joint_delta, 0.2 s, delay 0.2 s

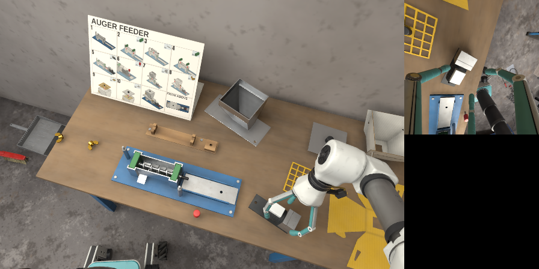R joints 41 102 -79 85 -70 71 14, 214 -611 105, -24 18 -95, -76 58 30, 93, tips 0 -67 200, 39 23 201, -39 23 201. Torso joints 452. Base. Camera 72 -327 933, 46 -6 -89, -5 -100 4

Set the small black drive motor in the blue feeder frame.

R500500500500500500500490t500500500i493496500m507496500
